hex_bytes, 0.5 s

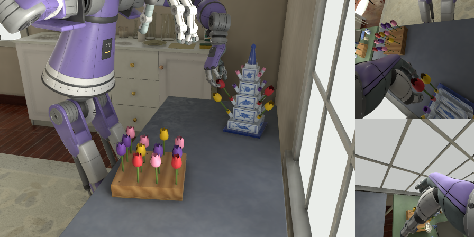R -20 96 594, 0 100 0, 73 0 -68, 96, tips 15 -12 123, 21 106 124, 4 106 125, -13 107 122. L 171 394 1273, 46 88 7, 67 -40 63, 37, tips 15 -21 124, 24 -73 126, 6 -73 125, -10 -40 66. Base. Camera 622, 0 40 92, 100 -1 0

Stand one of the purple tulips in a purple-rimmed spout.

8008008008008008000008008008008008008008008008008008008007B04E45408EC8727F19D7800800800800800800800800800800800800800800800
